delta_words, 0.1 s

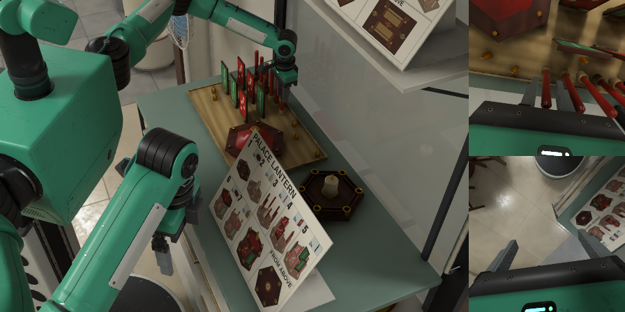R -110 756 562, 0 100 0, 31 0 95, 110. L 144 1133 1456, 0 100 0, -38 -1 93, 30. Base. Camera 2064, -1 70 72, 100 2 0

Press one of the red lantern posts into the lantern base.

R right 0 tipaway 0 L near 1 tipaway 0 B500500500
